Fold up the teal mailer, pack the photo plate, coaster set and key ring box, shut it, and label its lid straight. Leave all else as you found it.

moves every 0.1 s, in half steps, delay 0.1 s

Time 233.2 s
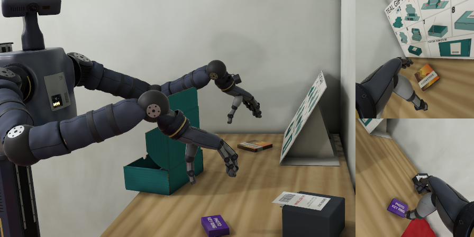C511 R515585518512599502598488517076t515501625i521592625m504592625r488593622l472594608e408558513 L561589684500600501414501449096t515520619i521386620m504386621r487385617l472389598e476567715

L516560505m501500500r500502502l500502501
L500570498t500495502i500502501m500501500
L498566498t500499501i500501501m500501501
L500542498t500495501
Lt500489503i500505501m500504501
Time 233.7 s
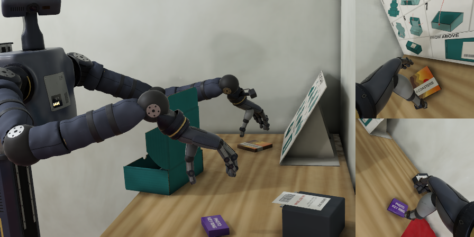C511 R514585518512599502598488517076t515501625i521592625m504592625r488593622l472594608e408558513 L568605687501600501418501442096t515517620i521389621m504387621r487387619l472391598e476570709

Lt500502499i500500501m500501500
Li500498500
L500502500t500507498i500498499m500498500r500501500l500501501
L504518504500502500500t500502500i500501500m500500501
L509536505
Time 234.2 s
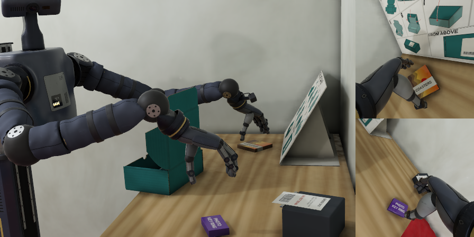C511 R514585518512599502598488517076t515501625i521592625m504592625r488593622l472594608e408558513 L568606687501600501418502442096t515517620i521389622m504388622r487388619l472391599e476570709

L506538503500502500500
L504528502
L502522500
L500520500
hold
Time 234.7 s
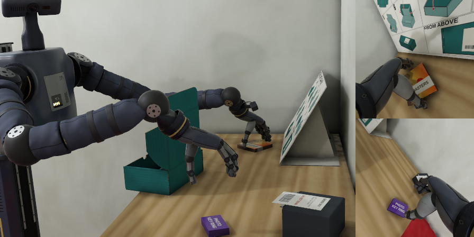C511 R515585518512599502598488517076t515501625i521592625m504592625r488593622l472594608e408558513 L570615688501600501418502443096t515517620i521390622m504389623r487389619l472392599e475573708

L500504500
hold
L498500500
hold
Lt500496502i500505502m500505502r500503502l500504503
